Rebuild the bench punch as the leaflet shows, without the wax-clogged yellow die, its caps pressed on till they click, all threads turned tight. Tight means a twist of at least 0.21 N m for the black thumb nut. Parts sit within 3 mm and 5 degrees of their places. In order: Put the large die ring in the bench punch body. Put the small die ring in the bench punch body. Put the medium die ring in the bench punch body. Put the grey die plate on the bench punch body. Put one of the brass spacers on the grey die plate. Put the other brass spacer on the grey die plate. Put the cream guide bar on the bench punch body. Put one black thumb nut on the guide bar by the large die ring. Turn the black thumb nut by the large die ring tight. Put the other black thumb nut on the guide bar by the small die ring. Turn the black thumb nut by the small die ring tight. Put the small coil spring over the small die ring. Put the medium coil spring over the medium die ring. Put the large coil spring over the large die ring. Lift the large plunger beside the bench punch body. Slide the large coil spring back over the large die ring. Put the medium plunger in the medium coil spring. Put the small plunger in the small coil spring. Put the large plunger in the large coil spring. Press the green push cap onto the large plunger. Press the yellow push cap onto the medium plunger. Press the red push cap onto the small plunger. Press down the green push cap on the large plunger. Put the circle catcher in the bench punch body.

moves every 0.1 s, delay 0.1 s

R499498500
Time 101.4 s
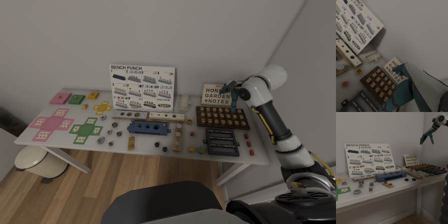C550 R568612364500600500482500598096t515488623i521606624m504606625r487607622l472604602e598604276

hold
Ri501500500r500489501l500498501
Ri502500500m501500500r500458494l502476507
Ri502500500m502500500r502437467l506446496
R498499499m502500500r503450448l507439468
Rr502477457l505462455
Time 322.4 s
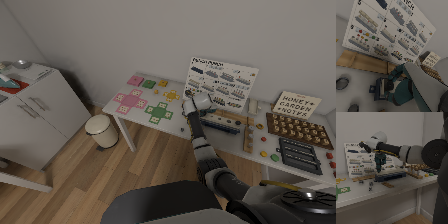C550 R554658382500600500567500575033t515523624i524571625m507571625r490540566l479539559e538624284

hold
hold
Rt500505500i500495500m500495500
R499499499
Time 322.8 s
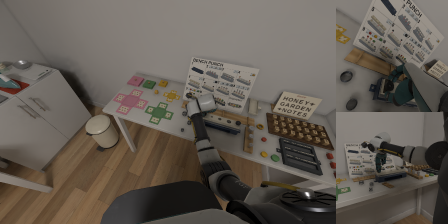C550 R554658382500600500557500582033t515523624i524571625m507571625r490540566l479539559e540625283

Rt500505500i500494500m500495500
Rt500499500i500494500m500495500
R499499499t500499500i500494500m500495500
Ri500499500m500498500
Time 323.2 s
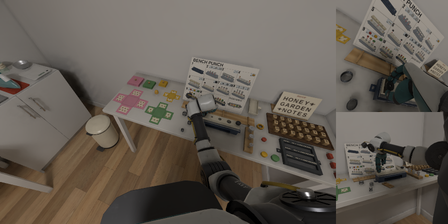C550 R554658382500600500557500582024t515526625i524565626m507565625r490540566l479539559e540625283

Rt501514497i498494498m499495498r500500499l500500499
Rt503527491i498488495m499490495r500500497l501500498
Rt504535486i497483493m499485492l501500497
Rt504533487m499485493r500500497
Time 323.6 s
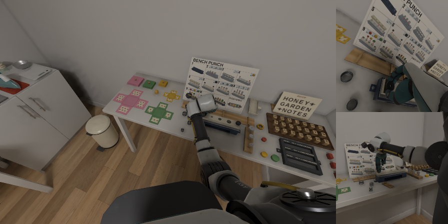C550 R554658382500600500557500582019t514528624i524562625m506563625r490540564l479539558e540625283

Ri497483494r500500497l501501497
Rt505532487r500500497
R500498499500501500500m500485493r500500497l500500498
Rr500500497l500500498
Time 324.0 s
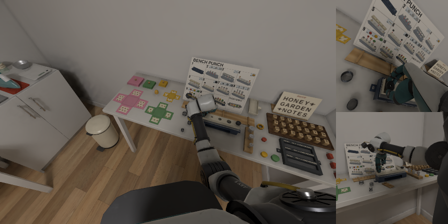C550 R554658382500600500557500582018t514529624i525562625m505563625r490540560l479540555e540625283

R500498499500505500500
R499498499500511500500
R499498499500517500500r500501498l500501499
R499498498500520500500
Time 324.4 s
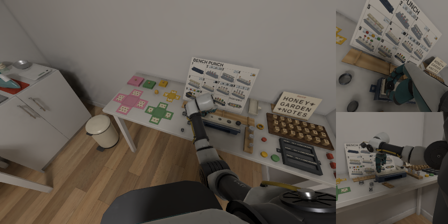C550 R554658382500600500564500577019t512529624i525562625m506563625r491540558l479540553e539625283

R500498498500520500500
R500498498500520500500t510532487r499501499l500501499
R500498499500516499500
R499498499500509499500
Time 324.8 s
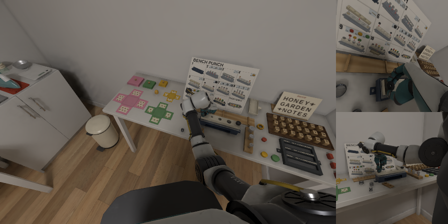C550 R554658382499600500581500558018t510529624i525561625m506563625r490541556l478541551e536622287

Rt512532487r500502499
R500498498500501500500
hold
hold
R500498498500505500500
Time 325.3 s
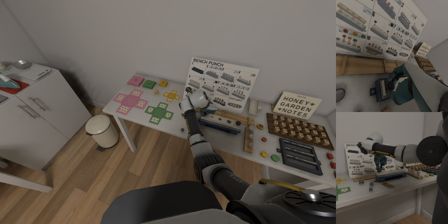C550 R554658382500600500584500554018t511529624i525561625m506563625r490543555l478541551e535621288

R500498498500510500500t513533486i496483493
R500498498500514500500
R500498498500513500500
R500498499500509500500
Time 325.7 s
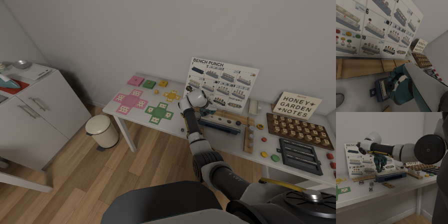C550 R554658382500600500590500544017t510529623i526560625m506563625r490543555l478541551e534620290

Rt515532486m499484492
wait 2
Rt509517495i497492497m500492497
Rt499500500i500499500m501500500
R500498498t500498500i500502500m501502500
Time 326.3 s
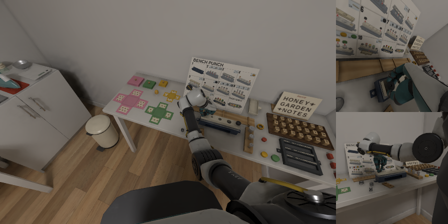C550 R554658382500600500592500540017t510529623i526560625m505563625r490543555l478541551e533619291

Rt501496500i500504500m500504500
Rt503494500i500510500m500507500r500499502l500499502
Rt505494500i499510500r500498506l501497503
Rt504497500i498507500m500503500r500499504l501498505
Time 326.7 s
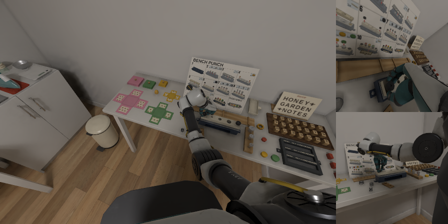C550 R554658382500600500592500539027t510525624i526565625m506568625r490543556l478541551e533619291

Rt503500501i498502500r500497504l500499503
Rt502501501r500498504l500500502
Ri499499500l500500502
hold
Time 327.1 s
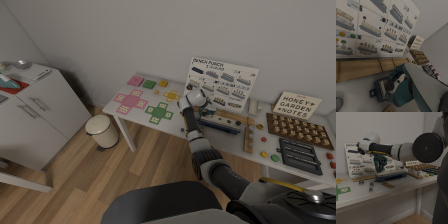C550 R554658382500600500592500539034t514522624i524572625m506571625r490539562l478539556e533619292

Rr500500502l501500502
hold
Rr500501501l500500502
R499498499r500501501
R499496499500501500500l500500501
R497487498
R495479497500499500500t500501500i500501500m501501500
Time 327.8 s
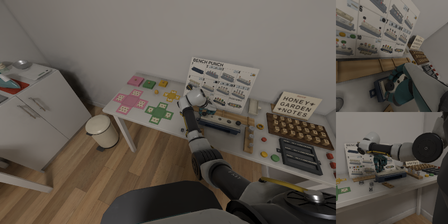C550 R554658382500600500592500538034t515522625i524571625m506571625r490540566l478539560e533619292

R491478495500493500500t501507499i500498500m500498500l500500499
R489484492500488500500t500502500m500498500l501500500
R488491492501483500500t501508498i500497499m500496499r500500499l500500499
R489495492501480499500t500498500i500499500m500499500r499500500l500500501
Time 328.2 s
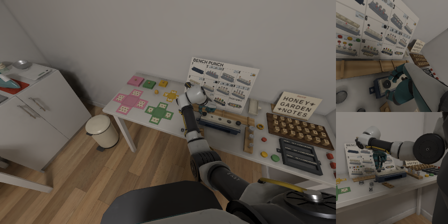C550 R551651380500600500588500547028t515526624i524569625m506570625r490540566l479539559e531620290

R489498493501478499500i500500501
R489499493501478500500i500501501m500501501r500500501
R488500493501479500500
R487501492501479500500
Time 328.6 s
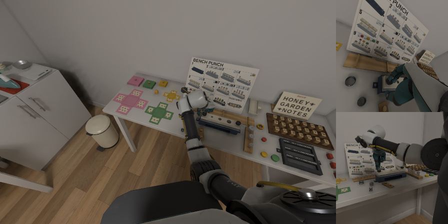C550 R547651378500600501572499570029t515525624i524569626m506569625r490540566l478539560e531624283

R486501491500479500500
R485502491500479500500
R485501491501479500500
R486502491501479500500
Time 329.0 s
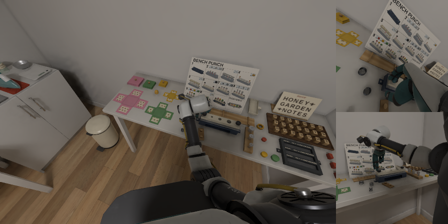C550 R542652375500600502550499586030t515525624i524569626m506569625r490540566l478539560e531627277

R486502491501479500500
R486502492501478500500
R486501492501479500500
R486502491501479500500
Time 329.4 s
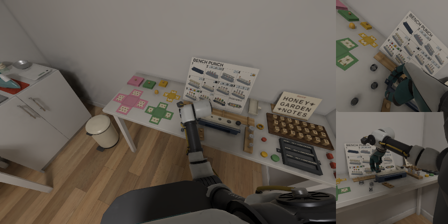C550 R537653372500600503524497597030t515525624i524569626m506569625r490540566l478539560e532629272

R486502491500479500500
R486502491500479500500
R486501492501478500500
R486501492501479500500
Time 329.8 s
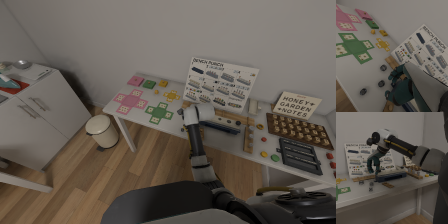C550 R532655369499600503497497600030t515525624i524569626m506569625r490540566l478539560e534630268

R486502492501479500500
R486502492500479501500
R486503492500478501500
R487502492500479500500
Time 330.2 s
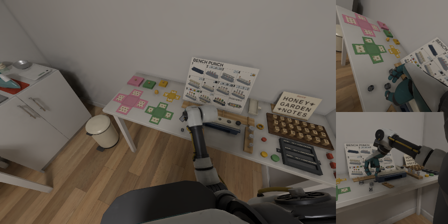C550 R527656366498600504469496595030t515525624i524569626m506569625r490540566l478539560e536631266

R488503493501479500500
R489503493501479500500
R489507493501481500500
R489510493500484500500
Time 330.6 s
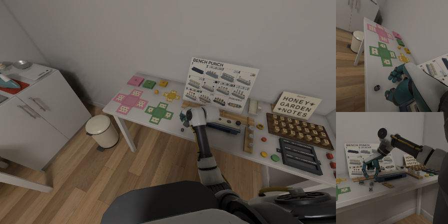C550 R523658364497600504445495583030t515525624i524569626m506569625r490540566l478539560e540631267

R490515495500490500500
R494517497
R497514498
R499507498
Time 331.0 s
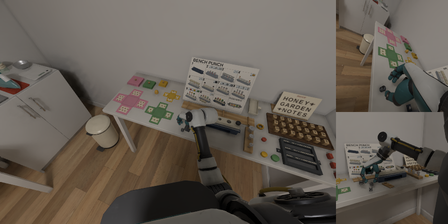C550 R520664362497600504435495576030t515525624i524569626m506569625r490540566l478539560e540631266

R499502499
hold
hold
hold
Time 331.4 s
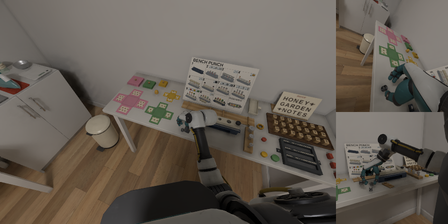C550 R520665362497600504435495576030t515525624i524569626m506569625r490540566l478539560e540631266

R499507500
R499516501
R499523501
R499521500t500504500i500495500m500495500
R499513499
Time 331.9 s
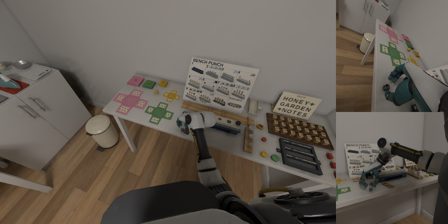C550 R520670363497600503435495576030t515525624i524569626m506569625r490540566l478539560e540631266

R499505499t500504500i500494500m500495500
Rt500503500i500494500m500495500
Rt500503500i500494500m500495500
Rt500503501i500494500m500495500
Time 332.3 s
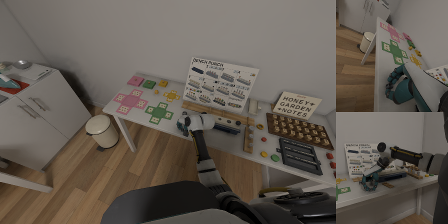C550 R520674362497600504435495576019t515529624i524563626m506563626r490540566l478539560e540631265

Rt500503501i500494500m500495500
Rt500499500i500499500m500495500
Rt500503499i500497499m500499499
Rt500510497i499496498m500498498r500500499l501500499
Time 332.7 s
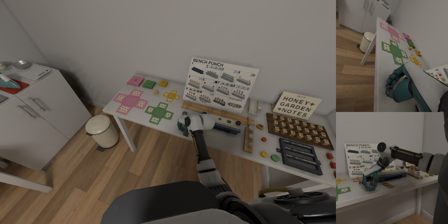C550 R520674363497600504435495576013t515530625i524558626m506558626r490540566l478539560e540631265

Rt501515496i499493498m500496498r500500497l501500497
Rt501513497i499494498
R500497500m500495498r500500497l501500497
R501488500i498493498m500494497r500500497l501500497
